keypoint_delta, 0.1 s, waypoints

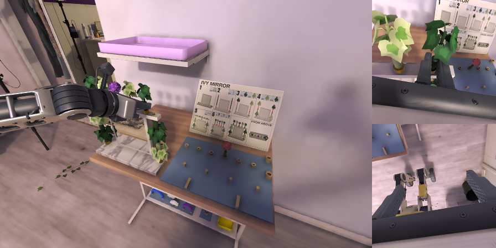R 405 102 128, 0 100 0, 93 0 -36, 110. L -132 238 448, 49 43 76, 84 0 -54, 11. Base. Head 21 35. Camera 515, 0 57 82, 100 0 0

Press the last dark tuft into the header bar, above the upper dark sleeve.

R500500501 L500500500496502502503502497 B500500500 E500500
